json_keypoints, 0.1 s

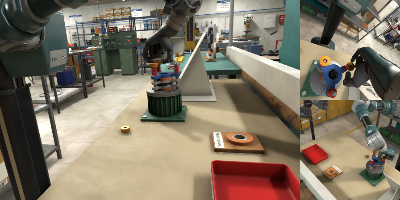R 471 -9 168, 0 -1 -100, -88 47 0, 21, tips 17 21 106, 17 71 108, 6 44 69, -10 41 61, -22 40 55. Base. Camera 484 -772 264, -6 96 -28, 100 5 -7
{"arm": {"points": [471.6, -7.6, 287.5, 489.3, -18.7, 167.6, 452.7, 0.8, 167.5], "thumb": [17.1, 21.3, 106.0], "index": [16.6, 71.2, 108.2], "middle": [6.4, 44.4, 69.0], "ring": [-10.4, 41.1, 60.6], "little": [-21.9, 39.9, 55.0]}, "base": [0.0, 0.0, 0.000]}

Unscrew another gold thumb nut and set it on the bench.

{"arm": {"points": [472.8, -10.7, 286.9, 483.2, -28.4, 167.0, 462.2, 6.0, 166.9], "thumb": [17.2, 22.4, 106.6], "index": [16.4, 71.2, 108.1], "middle": [6.4, 43.7, 73.0], "ring": [-10.4, 41.0, 62.5], "little": [-21.7, 39.8, 56.7]}, "base": [0.1, 0.1, 0.000]}
